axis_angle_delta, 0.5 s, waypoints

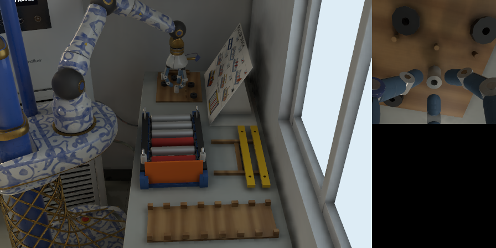R 561 123 52, -1 1 -100, -74 -68 0, 31, tips 0 -23 146, 20 12 147, -20 12 147. Base. Camera -302 -1437 1071, 41 71 -57, 87 -50 0

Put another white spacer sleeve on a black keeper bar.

position: 0.0 0.0 -1.8; rotation: -0.52 0.51 -0.68 0.5; gripper: 3.0; thumb: 0.0 0.1 0.0; index: 0.0 0.0 0.0; middle: 0.0 0.0 0.0
base: 0.0 0.0 0.0
